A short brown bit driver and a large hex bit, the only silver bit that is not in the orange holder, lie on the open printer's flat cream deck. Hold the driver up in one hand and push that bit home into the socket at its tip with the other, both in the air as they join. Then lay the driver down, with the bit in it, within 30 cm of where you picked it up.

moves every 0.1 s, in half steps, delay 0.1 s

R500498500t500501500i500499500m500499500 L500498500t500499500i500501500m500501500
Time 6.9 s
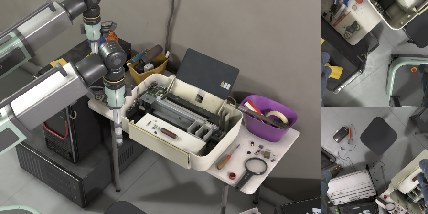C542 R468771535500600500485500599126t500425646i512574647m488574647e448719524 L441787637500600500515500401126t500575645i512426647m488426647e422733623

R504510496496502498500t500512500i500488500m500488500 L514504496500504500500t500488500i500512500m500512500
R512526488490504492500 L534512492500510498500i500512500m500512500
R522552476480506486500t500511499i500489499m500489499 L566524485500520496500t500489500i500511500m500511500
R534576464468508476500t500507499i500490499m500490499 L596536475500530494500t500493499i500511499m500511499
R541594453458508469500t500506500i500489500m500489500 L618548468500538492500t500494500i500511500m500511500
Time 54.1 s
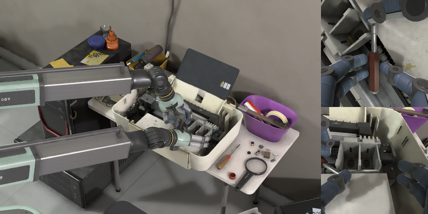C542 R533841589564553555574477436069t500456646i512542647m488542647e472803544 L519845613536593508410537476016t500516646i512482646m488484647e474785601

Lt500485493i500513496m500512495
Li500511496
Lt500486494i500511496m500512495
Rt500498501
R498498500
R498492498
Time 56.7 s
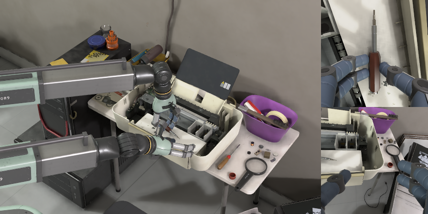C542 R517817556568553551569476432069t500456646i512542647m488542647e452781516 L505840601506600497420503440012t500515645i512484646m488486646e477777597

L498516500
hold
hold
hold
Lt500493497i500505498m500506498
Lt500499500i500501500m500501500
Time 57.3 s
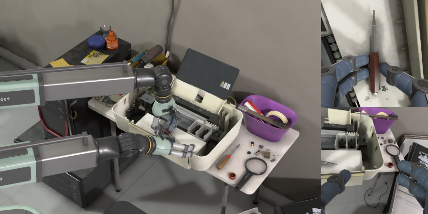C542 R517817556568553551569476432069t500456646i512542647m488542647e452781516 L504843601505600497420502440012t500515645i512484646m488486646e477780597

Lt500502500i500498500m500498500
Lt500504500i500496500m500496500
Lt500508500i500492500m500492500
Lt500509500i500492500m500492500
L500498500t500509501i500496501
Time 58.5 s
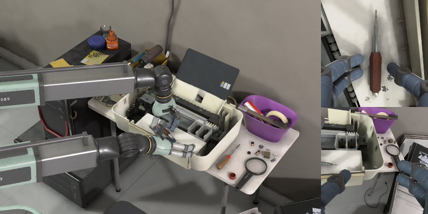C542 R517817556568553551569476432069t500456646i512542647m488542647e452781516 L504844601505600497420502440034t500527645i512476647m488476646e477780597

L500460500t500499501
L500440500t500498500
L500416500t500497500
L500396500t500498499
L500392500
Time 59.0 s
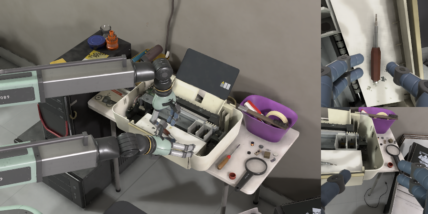C542 R517817556568553551569476432069t500456646i512542647m488542647e452781516 L504834601505600497420502440033t500526646i512476647m488476646e477774597

L498402500
L498428500
L498456500
hold
hold
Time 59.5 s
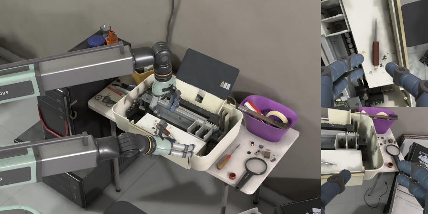C542 R517817556568553551569476432069t500456646i512542647m488542647e452781516 L504819601505600497420502440032t500525645i512476647m488476646e477760597

hold
hold
hold
hold
hold
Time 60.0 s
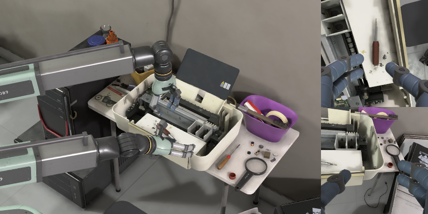C542 R517817556568553551569476432069t500456646i512542647m488542647e452781516 L504819601505600497420502440032t500525645i512476647m488476646e477759597

hold
hold
hold
hold
hold
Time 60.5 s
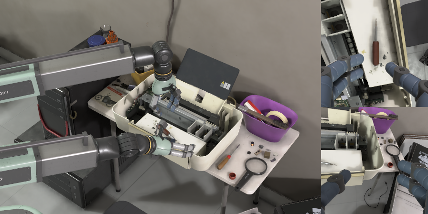C542 R517817556568553551569476432069t500456646i512542647m488542647e452781516 L504819601505600497420502440032t500525645i512476647m488476646e477759597

done
